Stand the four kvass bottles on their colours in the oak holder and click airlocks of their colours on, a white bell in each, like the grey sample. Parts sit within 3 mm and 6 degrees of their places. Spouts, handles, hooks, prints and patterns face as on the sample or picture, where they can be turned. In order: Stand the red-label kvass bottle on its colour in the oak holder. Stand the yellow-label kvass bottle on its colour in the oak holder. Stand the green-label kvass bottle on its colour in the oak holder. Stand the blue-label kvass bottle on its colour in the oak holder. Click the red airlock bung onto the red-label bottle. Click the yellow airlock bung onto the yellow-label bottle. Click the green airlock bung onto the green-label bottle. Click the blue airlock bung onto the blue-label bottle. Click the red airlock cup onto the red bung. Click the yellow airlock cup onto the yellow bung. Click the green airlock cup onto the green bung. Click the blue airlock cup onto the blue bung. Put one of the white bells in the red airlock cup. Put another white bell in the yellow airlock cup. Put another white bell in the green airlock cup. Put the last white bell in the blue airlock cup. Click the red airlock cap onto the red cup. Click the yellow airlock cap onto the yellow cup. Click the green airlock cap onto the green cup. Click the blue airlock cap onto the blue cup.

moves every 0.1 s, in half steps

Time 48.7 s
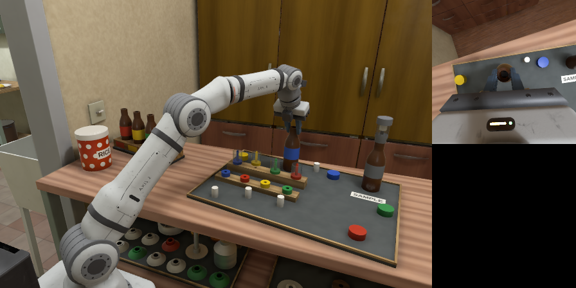C523 R570594506525590536582500442027e482555431

R493460504
R475440514
R454436526
R430444542502498499500
R414460553500496500500
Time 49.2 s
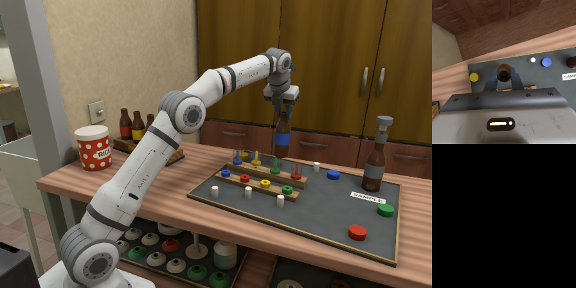C523 R560581512525590536582500443027e478554433

R404476554500494500500
R399484552
R396488542500496500500
R392488535500494500500
R389490528500494500500
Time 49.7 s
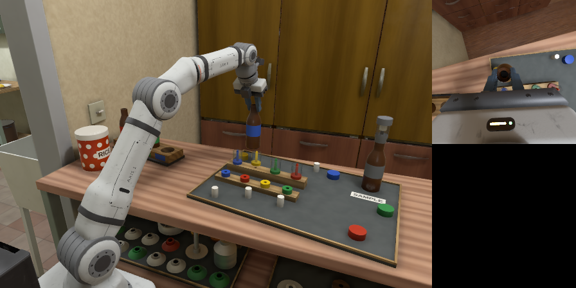C523 R533578524524590537585500447027e463545433

R390490523
R388488518500496500500
R387490516500494500500
R386490512501494502500
R387490508501496502500
